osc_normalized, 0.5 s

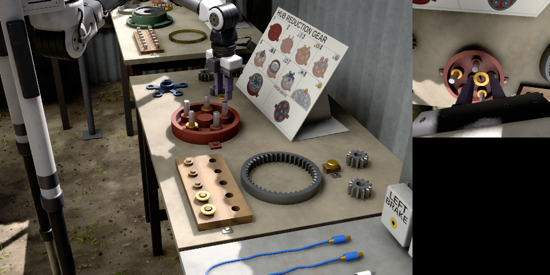R 643 -141 114, 0 -1 -100, 11 -99 1, 32. Base. Camera -37 -1267 726, 42 76 -50, 87 -49 -1

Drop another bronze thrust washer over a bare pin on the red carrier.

[0.055, 0.069, -0.053, 0.006, -0.009, -0.042, 0.59, 0.000, 0.000, 0.000]
